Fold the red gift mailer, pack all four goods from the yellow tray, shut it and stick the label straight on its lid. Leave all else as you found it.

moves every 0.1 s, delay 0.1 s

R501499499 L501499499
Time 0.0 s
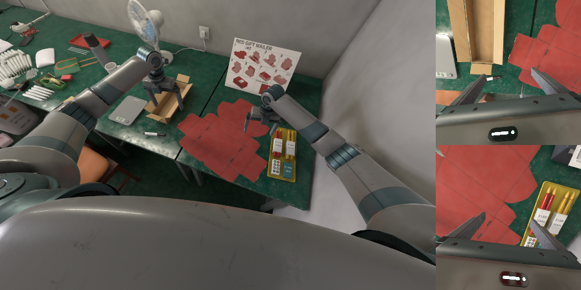C563 R561684367500600500599500483128e610619298 L442663395500600500599500483128e392601325

B500503499
B500509496
B501519491
L498499499 B502529486
B503538483
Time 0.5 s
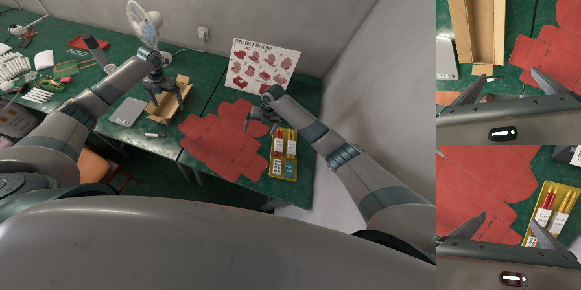C562 R560684368500600500599500483128e609619298 L441662395500600500599500483128e392601325

B503546479
B504553476
R499499499 B504559473
B505563471
B505566469
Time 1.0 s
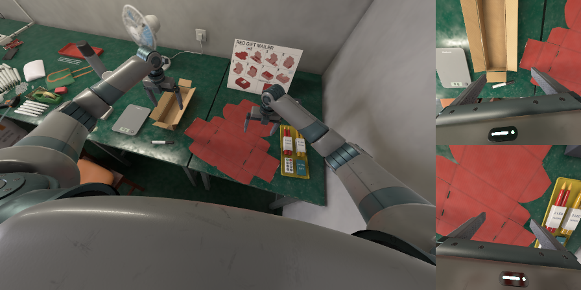C562 R561684368500600500599500483128e612619298 L441662395500600500599500483128e394601324

B505568469
B505569469
B506568469
B505566470
B505562472
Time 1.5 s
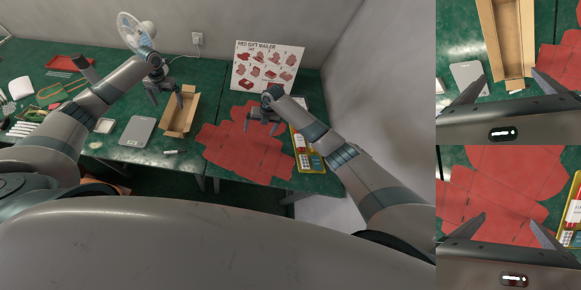C562 R561684368500600500599500483128e613619298 L442663395500600500599500483128e395601324

B504556474
B504549477
B503542480
B502534484
B501525488
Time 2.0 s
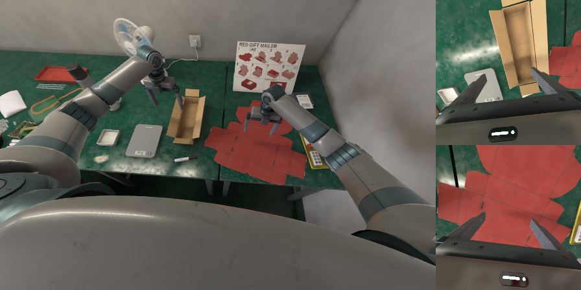C563 R561684367500600500599500483128e612618298 L442663395500600500599500483128e395601324

B501515493
B500506497
hold
hold
hold
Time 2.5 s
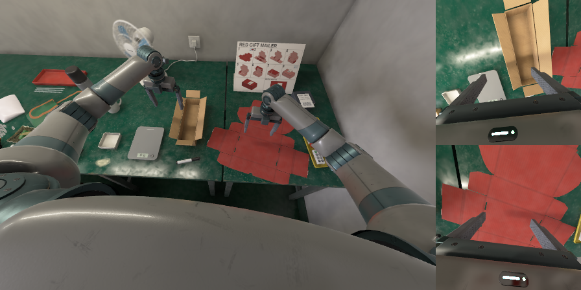C563 R561684367500600500599500483128e610619297 L442662395500600500599500483128e393601325

hold
hold
hold
hold
hold
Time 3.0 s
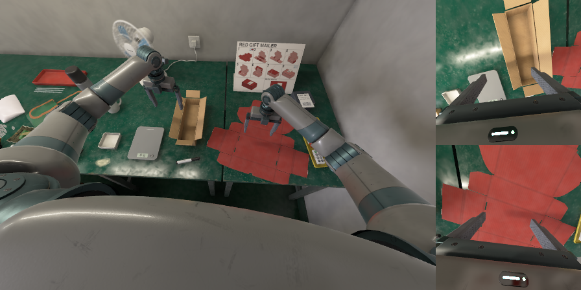C563 R561684367500600500599500483128e610619298 L442663395500600500599500483128e393601325

R511501483500501500460 L515506485500501500460
R521504467500503500460 L529514471500503500460
R530506453500504500460 L542521459500504500460
R534507447500504500460 L547522455500504500460
R535507446500504500460 L549523454500504500460
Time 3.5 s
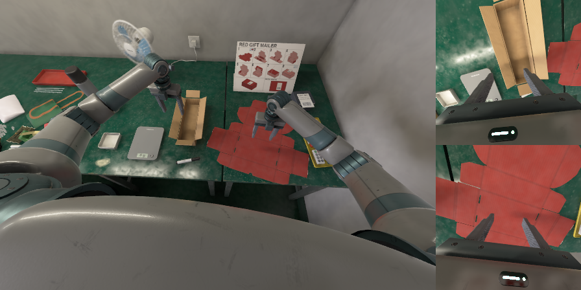C563 R567685358500600500598500480065e616620291 L450667387500600500598500481071e393604323

R535507446500504500460 L548524454500504500460
R534507446500504501460 L548524453500504500460
R534507446499504501500 L548524454500504500483
R534507446499504500500 L548524453500504500500
R534507446499504500500 L548524453500504500500
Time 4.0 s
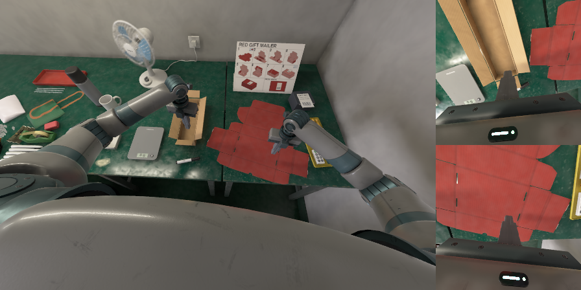C562 R580688338500600501597500475000e631622272 L468677369500600500597500475000e399615320

R533507446500504500500 L548524454500504500500
R533507446500504500500e534484451 L547524454500504500500
R533507446500504500500 L547524454500504499500
R533508447499504500500 L547524455500505499500
R532510454499504500500 L545526460
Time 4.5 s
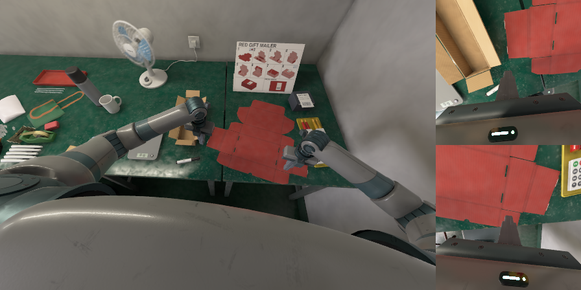C562 R593691317500600501595500470000e644618252 L487687352499600500595501470000e409625316

R530515464 L541528470500504500500e533518494
R526524484500502500500 L534534488
R521530501500502500500 L526537504
R513525508 L516529510
R506515507 L508517508
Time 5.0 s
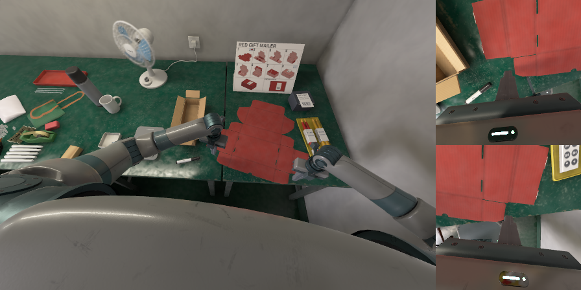C562 R603700308500600500594500466000e651612240 L501699345499600500594501466000e421632314

hold
hold
hold
hold
hold
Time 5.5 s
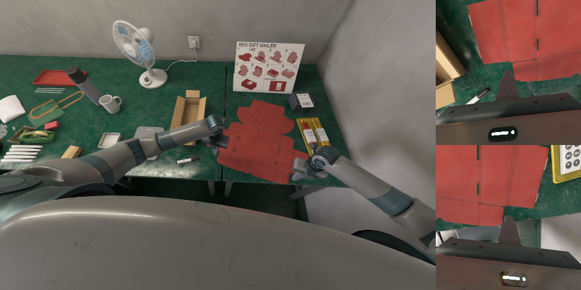C562 R604702309500600500594500466000e650614241 L503702346499600500594501466000e425633313

hold
R499498500 L498499499
hold
R498498500
hold
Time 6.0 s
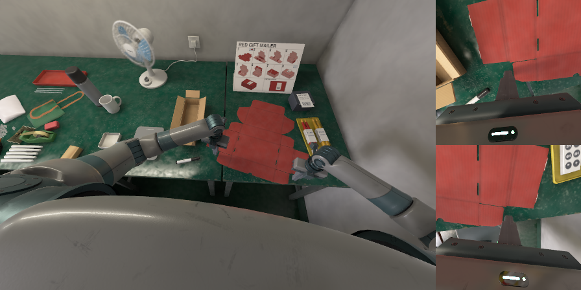C562 R604702309500600500594500466000e650614240 L502702346500600500594501466000e424633313

hold
R499506500 L500507499
R500514500 L500514499
R500520499 L500521499
R500522500 L501522499
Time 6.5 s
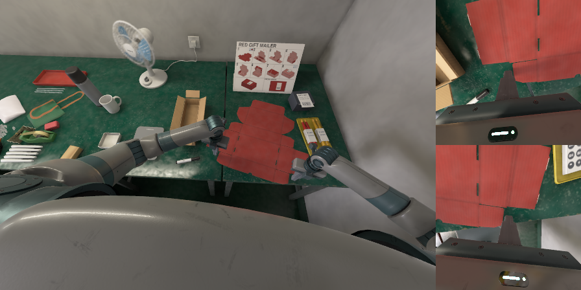C562 R604705310500600500594500466000e649615241 L503705346500600500594501466000e425633313

R497516500 L503516498
R494509501 L504509497
R492503501 L506503497
R491501502 L507501497
R490497502 L508497497
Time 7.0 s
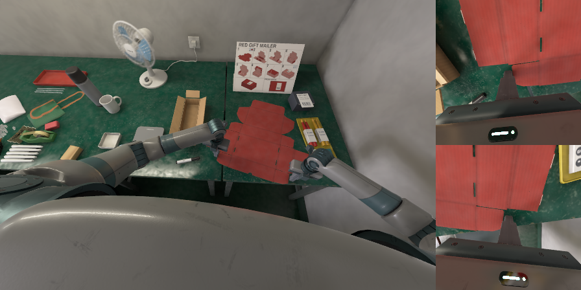C562 R604709310501600500594499466000e647617242 L504709346499600500594501466000e427635312

R492492502 L507491497
R492485502 L506484497
R490478502 L508478496
R486473503 L512473494
R483471504 L516471493
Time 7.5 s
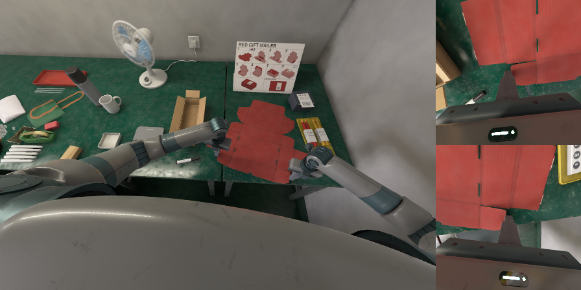C562 R602705310501600500594499466000e647617242 L505705345498600501594502466000e427634312

R477471507 L522472491
R471474509 L527475489
R465481511 L533481487e523499506
R461489512 L537489485
R460498509 L537498481
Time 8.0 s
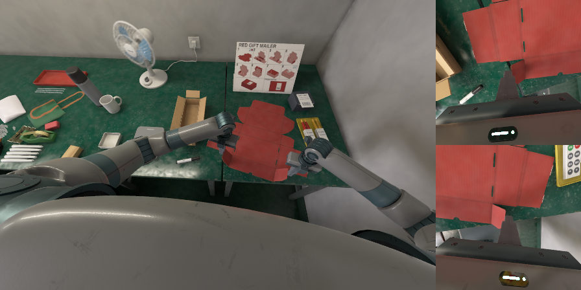C562 R595695314501600500594499466000e647617247 L513695343498600501594502466000e433633316

R467499503 L531499479
R475499487 L521499471
R482499473e501502489 L512499462500500499500
R487499464501499502500 L507499458499500498500
R487500465501500504500 L508500458499500496500
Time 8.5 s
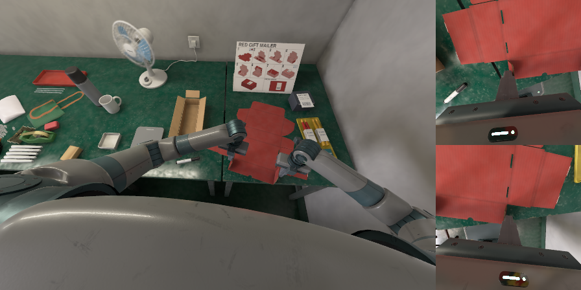C562 R584695310500600500594500466000e641622249 L523695332499600500594501466000e441636312

R480504478503500509500 L516504466497500491500
R472510493505500514500 L524510474495500486500
R469517504506500517500 L529518482493500482500
R469523508506500518500 L528524487493500482500
R475525507506500515500 L523526490495500484500
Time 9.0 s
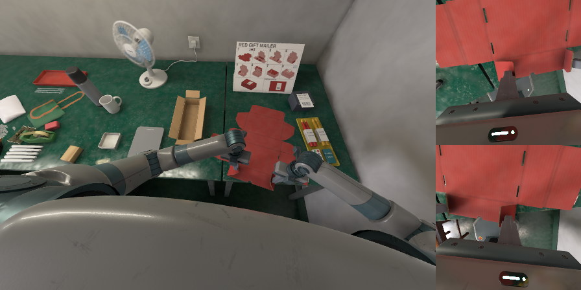C562 R575699305485599505593515466000e643622241 L531699321514599495593485467000e440641305

R482524505505500512500 L516524493496500488500
R490517502 L509517496498500492500
R495509501502500504500
hold
hold
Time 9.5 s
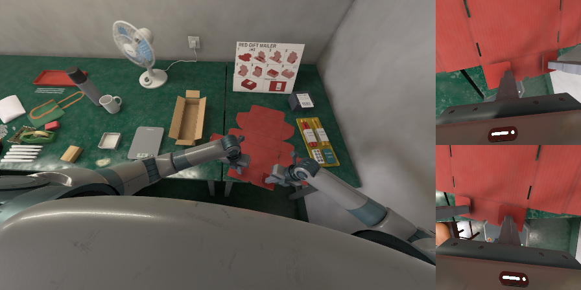C562 R570706307473596510590529468000e641624236 L536706319527596490590471467000e437644299

hold
hold
R505483506499500498500 L499483508501500502500
R512468513498500496500 L498468518501500504500e507488523
R522460522498500494500 L496460531502500505500e510482533
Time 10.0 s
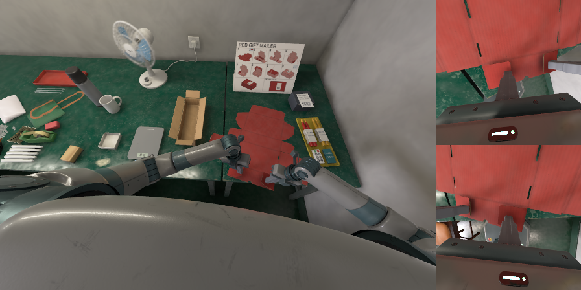C562 R570704308473596510590529468000e641624237 L536704320526596491590472467000e437644300

R531466527497500493500 L492466540502500507500
R539478531497500492500 L487478550503500508500
R547489534497500491500 L483489557503500509500
R552496536497500491500 L481496562503500509500
R555500538497500491500 L480500564503500509500
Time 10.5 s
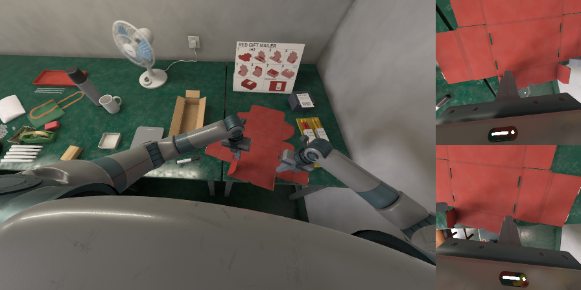C562 R584694319483598506592518467000e645618245 L532694338517598494593482467000e441637312

R557502538497500490500 L479502565504500509500
R557503538497500490500 L478503566504500509500
R556505538497500490500 L479505565504500509500
R554508538498500491500 L480508564504500508500
R552515537498500493500 L481515562503500506500
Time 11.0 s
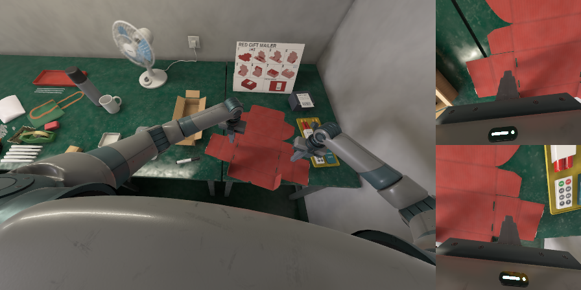C562 R607696334495600502594506466000e646615255 L525696363505600498594495466000e446627323

R548520533 L482520557
R534517523 L487517540502500502500
L492510522
R507503504
hold
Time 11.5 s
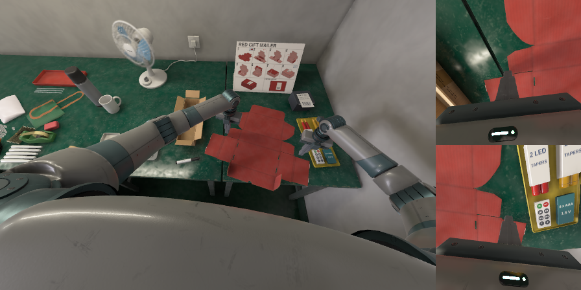C563 R621702344499600499594501466000e643614263 L520702380500600499594500466000e453621328

hold
hold
R496500508 L496500506
R494499514 L494499511500499500500
R493499514 L494499511
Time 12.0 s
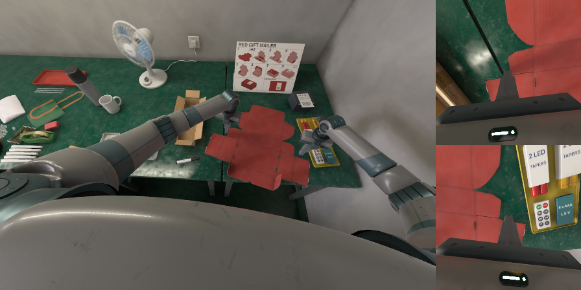C562 R621702345499600500594501466000e642614264 L519702382500600500594500466000e453621329

hold
hold
hold
L499498499
hold
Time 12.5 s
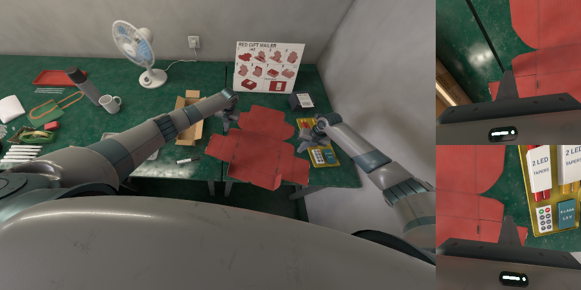C562 R620702348499600500594501466000e640615267 L518702384500600500594500467000e454620330

hold
hold
L498499499
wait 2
R499506499 L499506499
R499514499 L499514499
R498521499 L500521498
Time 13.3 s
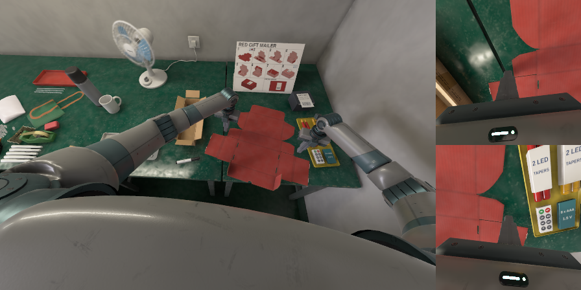C562 R620703348499600500594501466000e640615267 L518703384500600500594500467000e454620330

R498521500 L500522498
R497515500 L502516498
R494508501 L504508497
R492503502 L506502497
R491501502500499500500e496500507 L507501496
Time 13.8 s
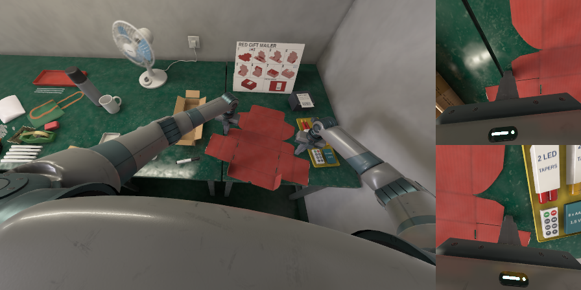C562 R620709349500600500594500466000e637618268 L519709384499600500594501467000e457621328

R490497502 L506497497
R491492502 L505491497e501496504
R491485502 L505485497
R490479502 L507478496
R487474503 L511473495
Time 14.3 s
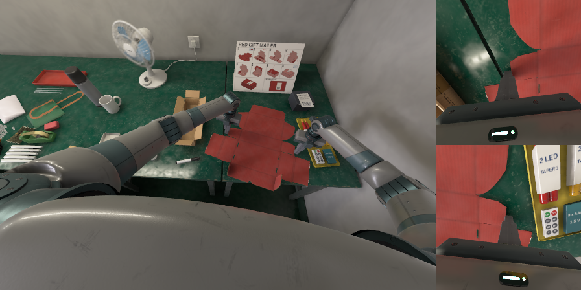C563 R619707349501600499594499467000e637617269 L520707383498600500594502467000e458621328

R483472504 L514471493
R478472506 L520471492
R473474508 L525474490
R467480510 L531480488
R463487511 L535487486
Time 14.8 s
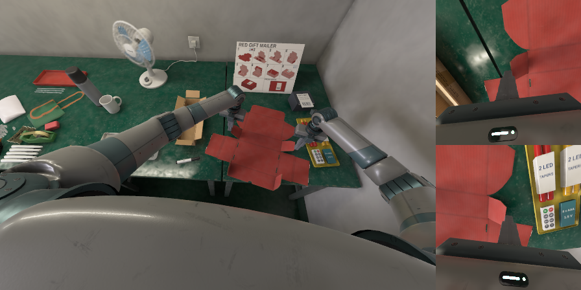C562 R614696351502600499594498467000e639615271 L525696382498600501594502467000e458618331

R460496511 L538496485
R466500509 L536500485
R475499501501500502500 L534499481499500497500
R482499494502500504500 L532500476499500495500
R480504496504500509500 L533504477497500490500
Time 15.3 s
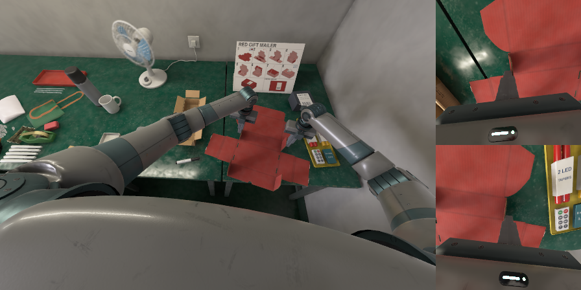C563 R601695354499600500594501467000e634617275 L539695375500600499594500467000e467618329

R474509502506500514500 L535509480496500485500
R469518507506500517500 L533517485494500483500e505509490
R470523509506500518500 L529524488494500482500e505509490
R476526507505500515500 L522525492495500485500
R483523505504500512500 L515524493496500488500
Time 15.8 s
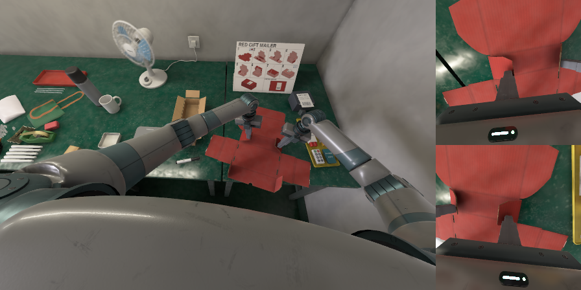C562 R592701355480598507592521468000e633621271 L552701369519598493592480467000e470622325

R490516502503501507500 L508516496498500492500
hold
hold
hold
hold
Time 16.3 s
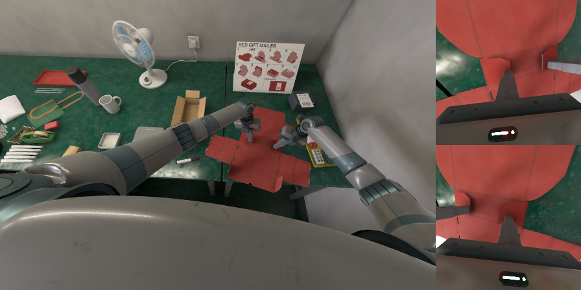C562 R589706357472596510590529468000e630624270 L555706368527596491590471468000e471624323

R499500499
R499498498500499500530 L498498498500501500530
R498482491501493498500 L495483495502507501500
R498464481503485495500 L492466491505514503500
R495454468506478491500 L490457489507521503500
